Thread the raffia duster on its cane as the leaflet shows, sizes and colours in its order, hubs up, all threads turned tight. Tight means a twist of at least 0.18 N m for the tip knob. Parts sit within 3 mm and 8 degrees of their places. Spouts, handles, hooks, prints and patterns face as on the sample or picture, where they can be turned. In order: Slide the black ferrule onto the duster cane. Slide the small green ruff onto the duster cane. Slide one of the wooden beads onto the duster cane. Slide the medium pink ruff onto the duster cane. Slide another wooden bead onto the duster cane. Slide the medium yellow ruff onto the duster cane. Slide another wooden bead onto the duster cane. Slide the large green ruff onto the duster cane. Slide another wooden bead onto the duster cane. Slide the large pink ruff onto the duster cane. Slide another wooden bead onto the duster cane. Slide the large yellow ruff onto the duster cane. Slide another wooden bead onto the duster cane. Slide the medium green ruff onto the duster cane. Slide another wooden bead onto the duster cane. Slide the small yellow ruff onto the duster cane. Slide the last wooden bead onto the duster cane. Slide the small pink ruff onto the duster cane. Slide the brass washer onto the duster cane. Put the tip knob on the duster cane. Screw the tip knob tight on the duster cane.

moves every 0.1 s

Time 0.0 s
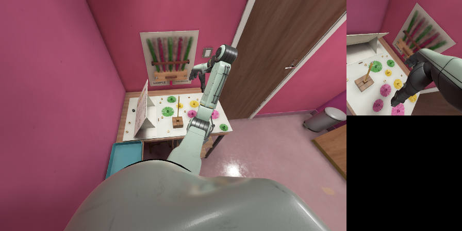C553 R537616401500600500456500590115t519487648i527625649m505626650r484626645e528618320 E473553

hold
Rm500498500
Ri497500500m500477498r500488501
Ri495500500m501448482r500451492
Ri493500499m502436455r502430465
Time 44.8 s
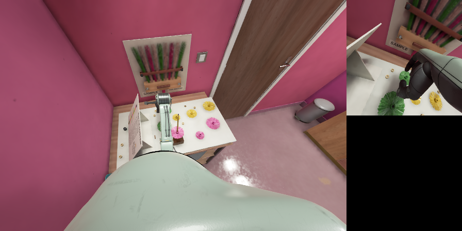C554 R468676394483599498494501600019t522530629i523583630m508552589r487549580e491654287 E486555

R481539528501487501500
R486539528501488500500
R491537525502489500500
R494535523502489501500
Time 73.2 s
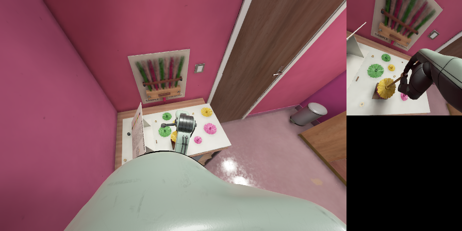C554 R506660345495600500511500599005t523539628i524573630m508554576r486552567e496663255 E486555

R502514500502500515500
R502516500502500518500
R501516500502500518500
R501518499502500517500
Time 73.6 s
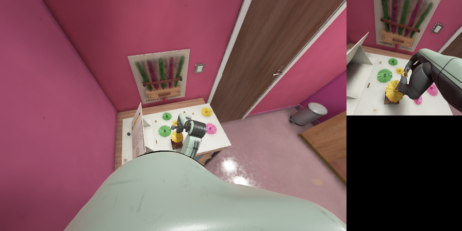C554 R506667346467594503511500599005t523539628i524573630m508554576r486552567e496663250 E486555

R501527499502501512500
R500537500501501507500
R499544500
R500548500
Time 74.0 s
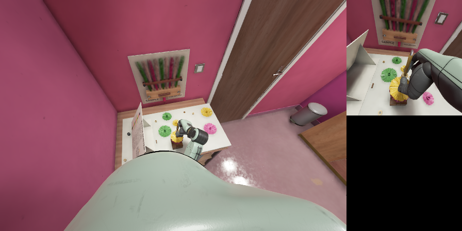C554 R505684346458590505511500599005t523539628i524573630m508554576r486552567e492663242 E486555

R500546499
R500541499t500504499i500496498
R500530500t500501500i500499500
R500518500t500499500i500501500
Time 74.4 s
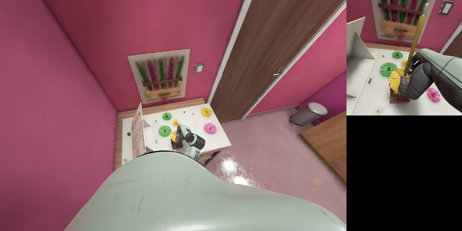C554 R505699345458590505511500599006t522539629i524573630m508554576r486552567e490663238 E486555

R500508500
Rt500499500i500501500
Rt500499500i500501500
Rt500497500i500503500
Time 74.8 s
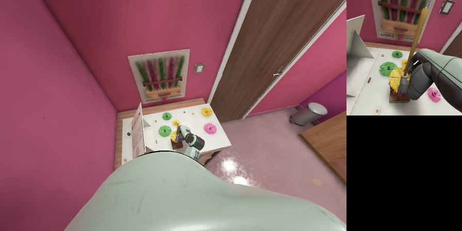C554 R505701345458591505512500599008t522537629i524575630m508554576r486552567e490663237 E486555

Rt500495500i499506500m500499504r500498504
Ri499506500m500499507r500497507
Rm500500507r500497508
Ri500500501m500500507r500499507
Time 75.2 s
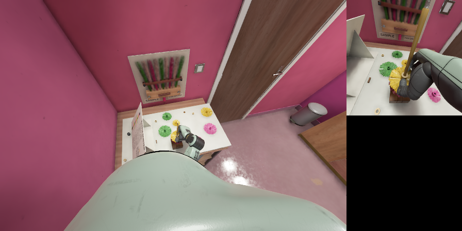C554 R505701345458591505512500599015t522533629i523581630m508553582r486549573e489663237 E486555

R502499500t500498500i500501501m500500506r500499505
R512496499t500497500i500502500m500499505r500500504
R522491500i499502500
R526485512500504498500
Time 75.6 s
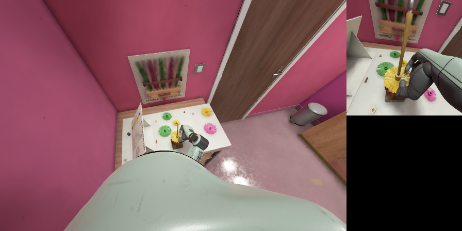C554 R512698346459591506513500599018t522530629i523583630m508552589r486549579e491663240 E486555

R525481527499510496500m500500501
R515479539498514494500
R503479546498516493500
R492480548499517494500
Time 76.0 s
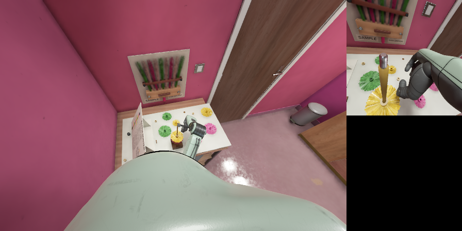C554 R518691361467594510531501595018t522530629i523583631m508552590r486549579e496663251 E486555

R484482548499517495500
R476490546498517495500
R470499542498517495500
R466514530498514495500
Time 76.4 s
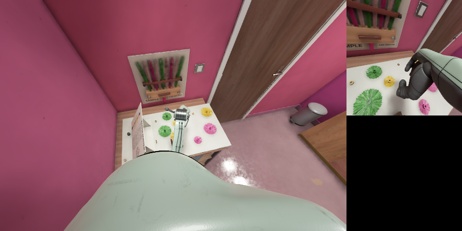C554 R507687383478597514557501582019t522530629i523583631m508552590r486549580e497661266 E486555

R463528516498511496500
R464537501499506497500
R467541491499502498500
R471543485499500498500
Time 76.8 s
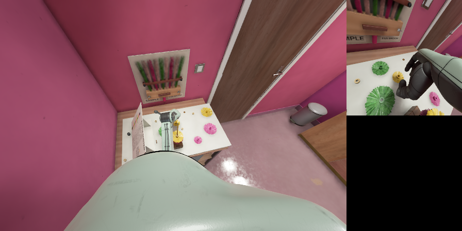C554 R492704384484598513563500577019t522530629i523583631m508552590r486549580e493661266 E486555

R472544484
R473544484499499499500
R473543484499499499500
R478543487499500499500
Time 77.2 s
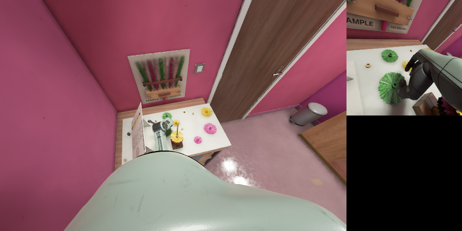C554 R481723376486598511563500578019t522530629i523583631m508552590r486549580e491662260 E486555

R485541492
R492535497500499500500
R498527501
R501515501500500500500
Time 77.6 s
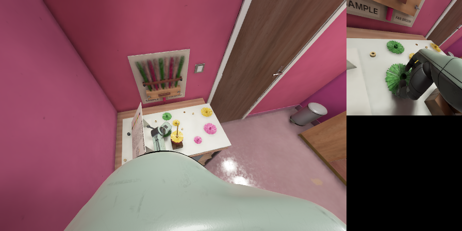C554 R477737376487599511562500578019t522530629i523583631m508552590r486549580e490662261 E486555

hold
R500500500
hold
hold
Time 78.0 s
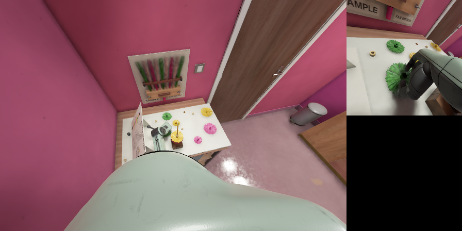C554 R478738376487598511562500578019t522530629i523583631m508552590r486549580e490662262 E486555

R503504502
R506509504t500501500i500498500
R505511503t500505500i501495500
R502510501t500508500i501495500
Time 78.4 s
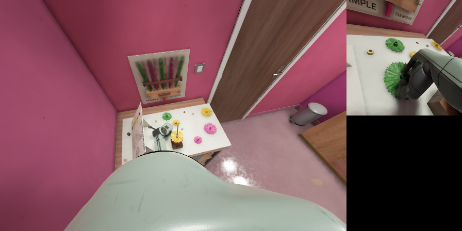C554 R479742377487598511562500578014t522532629i523579631m508552590r486549580e490662263 E486555

R500506500t500509500i501495500
Ri501495500
Rt500499500i500495500
Rt500494499i500499499
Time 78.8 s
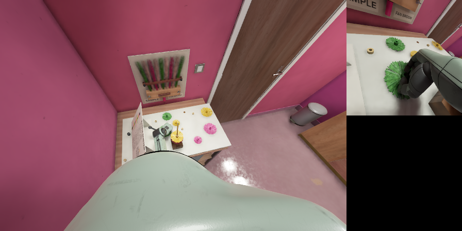C554 R479743377487598511562500578007t522537629i524574631m508552590r486549580e490662264 E486555

Rt500497498i500498498m500500499r500500499
Rt500502499i500497498m500499496r500500496
Rt501506499i501494498
R501498500m500500496r500500496
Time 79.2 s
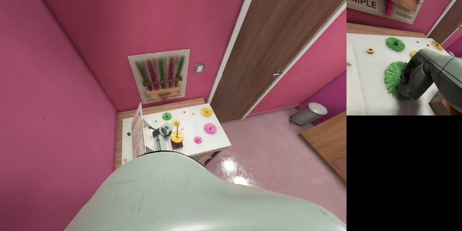C554 R479742377487598511562500578006t523537628i524572629m508551586r486549576e490662264 E486555

R501488500i501495499m500500496r500500497
R501475500t500505499m500500496r500500497
R503463499t500505498i501495498m500500496r500501497
R506454499i501494498m500500496r500501497
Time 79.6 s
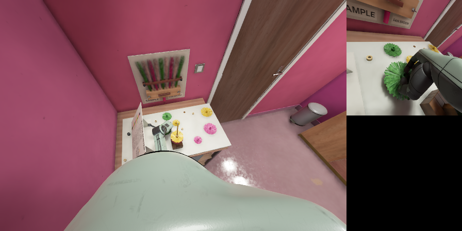C554 R481730377487598511562499578005t522537628i524572630m508552581r486549572e491662261 E486555

R508449497m500500496r500501497
R510447497499499500500
R510448496499498500500m500501498r500501497
R510448495499497500500
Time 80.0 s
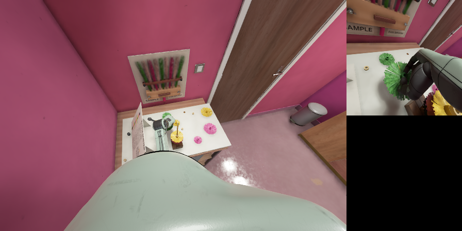C554 R485706375486598511561500579006t522537628i524572631m508552577r486550568e492663258 E486555

R510447493500496500500
R509447492500494500500t501505498m500502499r500501499
R509448491499492500500
R508447491499491500500
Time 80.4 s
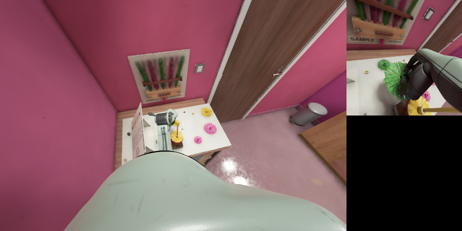C554 R489683371485598510553500585007t523537628i524572631m508554576r486552567e493662259 E486555

R508447490499490500500
R507448489499489500500
R508449487499488500500
R510452484500487500500
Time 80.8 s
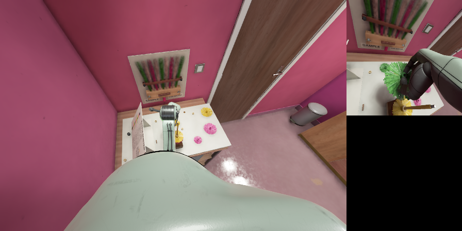C554 R492660365484598507538500593007t523537628i524572631m508554576r486552567e494661265 E486555

R514461479499486500500
R519472474499486500500
R523485471499488500500
R524495471499490500500
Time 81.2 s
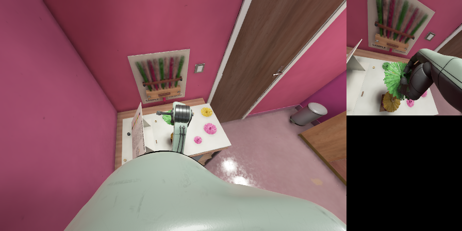C554 R500650353483599504519499598007t523537628i524572631m508554576r486552567e498661268 E486555

R521501475499492500500
R517504481499494500500
R509503489
R503501496500499500500
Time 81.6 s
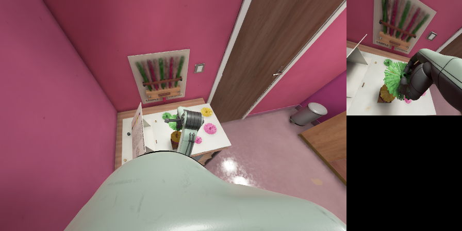C554 R506651346483598502512500599007t523537628i524572631m508554576r486552567e500662263 E486555

hold
hold
R500507501499500500500
R500513501
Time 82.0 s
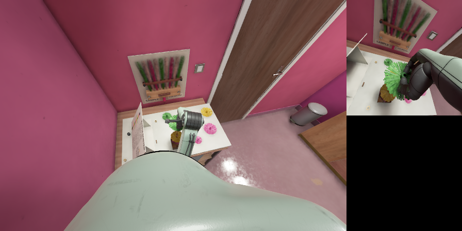C554 R506653346483598502511500599007t523537628i524572631m508554576r486552567e499662262 E486555

R500514500
R500514500500500502500
R501515500501500506500
R501517500502500510500
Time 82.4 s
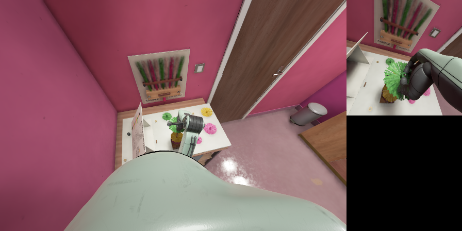C554 R506660346477597502511500599007t523537628i524572631m508554576r486552567e498663256 E486555

R501519500502500513500
R501521499502501514500
R501528500501501511500
R500536500501500507500
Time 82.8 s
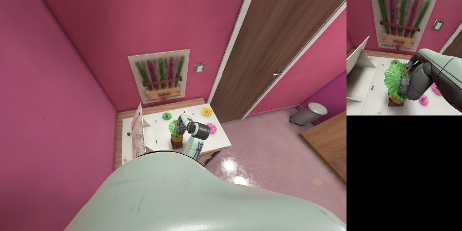C554 R505671346459591504511500599007t523537628i524572631m508554576r486552567e495663249 E486555

R500542500
R500546500
R500544499
R500539499t500504499i500495498
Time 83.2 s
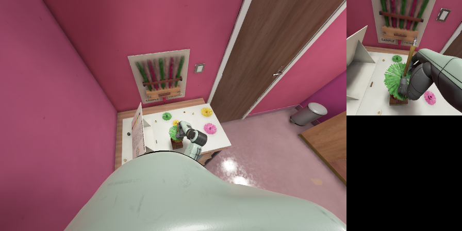C554 R505690346458590505511500599007t523537628i524572631m508554576r486552567e491663241 E486555

R500528500t500501500i500498499
R500517500t500499500i501500500
R500507500i500501500
R500502500t500499500i500501500
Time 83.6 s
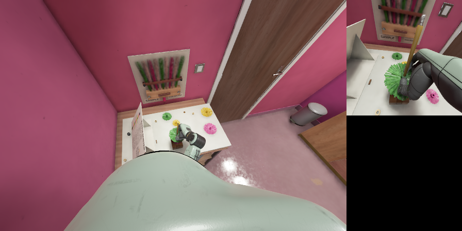C554 R506696346458591505511500599009t522536628i524573631m508554576r486552567e490663239 E486555

Rt500499500i500501500
Rt500496500i500503499
Rt500493500i499508499m500499504r500499504
Rt500495500i499507500m500498508r500499506
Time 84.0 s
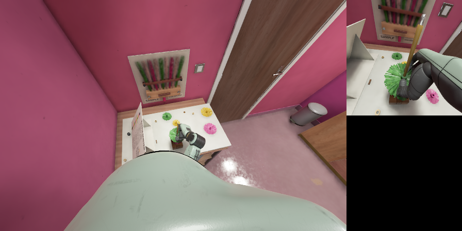C554 R506696346458591505511500599017t522531628i524579630m508554578r486551569e490663238 E486555

Rt500499500i499504500m500498509r500499506
Rt500502500m500499508r500499507
R506498499t500500501i499502500m500500505r500499506
R517494498t500499500m500500503r500498505
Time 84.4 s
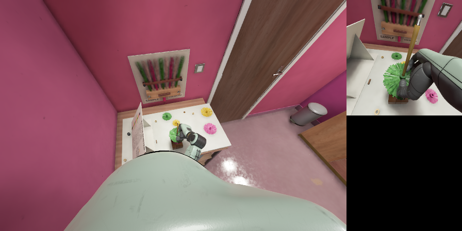C554 R508696346458591505511500599017t522531629i523582630m508552588r486549578e490663239 E486555

R523488507500498499500t500499500i500501500
R518482524499494498500m500500501
R508479539499491497500
R494478546500489495500
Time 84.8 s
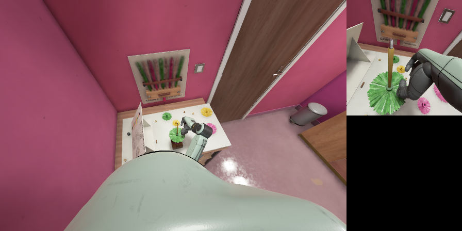C554 R513688357461592500501500600018t522530629i523582630m508552589r486548579e498663253 E486555

R480477543500488495500
R468476533500488495500
R459476520501489495500
R453479505502491496500
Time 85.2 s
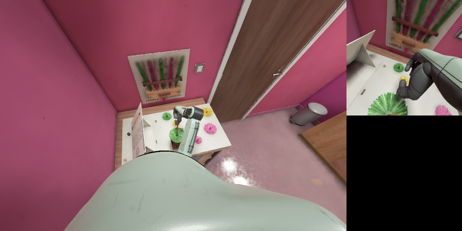C554 R502679369469595494485501599018t522530629i523582630m508552589r486548579e502660269 E486555

R450483493501492497500
R450486485501494498500
R451488481501495499500
R452490478501495499500
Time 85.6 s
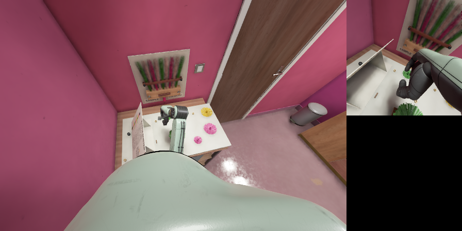C554 R477672363474596493475500597018t522530629i523582630m508552589r486548579e497661266 E486555

R452493477500495499500
R452495477500495499500
R452498476500495498500
R452501475501495498500
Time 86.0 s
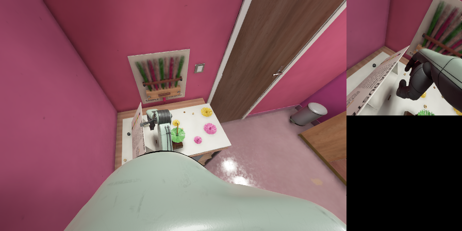C554 R455670353478597492467500595018t522530629i523582630m508552589r486548579e492662260 E486555

R453505475501496499500
R454509474501496499500
R455513473501495498500
R457517473501495498500
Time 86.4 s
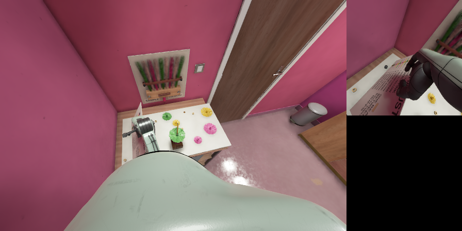C554 R435675341483598492461500592018t522530629i523582630m508552589r486548579e491663253 E486555

R460522473500496499500
R463527473501496499500
R465532473501496499500
R468535474501497499500
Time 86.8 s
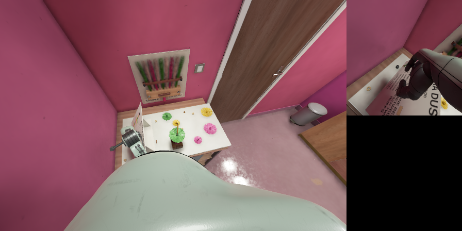C554 R419687330486599493456500590018t522530629i523582630m508552589r486548579e493663247 E486555

R472538475501498498500
R476541476501498498500
R479543477501498499500
R482545477501498499500
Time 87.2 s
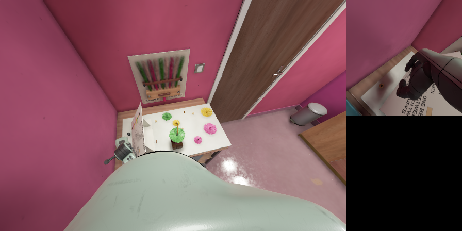C554 R408706319490599494453500588018t522530629i523582630m508552589r486548579e496663243 E486555

R485547478501498499500
R487549480501498499500
R489548483
R491546488500500500500
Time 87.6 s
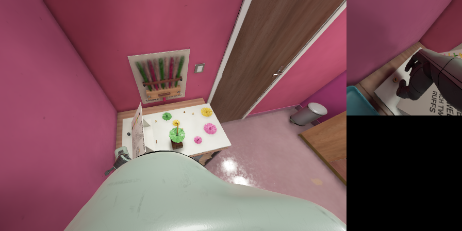C554 R402727310492600495451500587018t522530629i523582630m508552589r486548579e498663243 E486555

R493540495500500500500
R495532500
R498522502500500500500
R500510502
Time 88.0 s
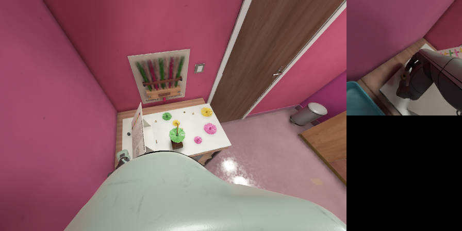C554 R401739310493600495451501587018t522530629i523582630m508552589r486548579e495663245 E486555

hold
hold
R500505505
R499510509t500502500i500498500
